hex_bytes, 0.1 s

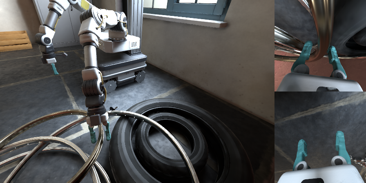R -527 374 757, 0 100 0, 60 0 -80, 72. L -123 426 299, 18 83 -53, 98 -12 15, 39. Camera 598, 2 56 83, 100 -4 0

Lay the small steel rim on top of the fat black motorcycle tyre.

800800800800800800000800800800800800800FFF
